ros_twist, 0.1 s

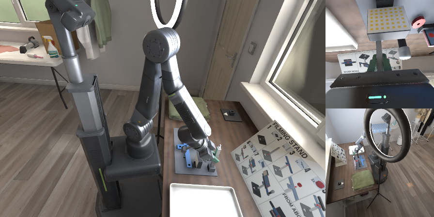R 422 -193 102, 70 -16 -70, 22 97 -1, 15. Base. Camera 32 -608 743, 19 79 -59, 98 -19 6

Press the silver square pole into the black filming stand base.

twist: {linear: {x: 0.004, y: 0.008, z: 0.081}, angular: {x: 0.00, y: 0.00, z: 0.00}}
gripper: {position: 0.000}
cmd_vel: {linear: {x: 0.000, y: 0.000}, angular: {z: 0.00}}
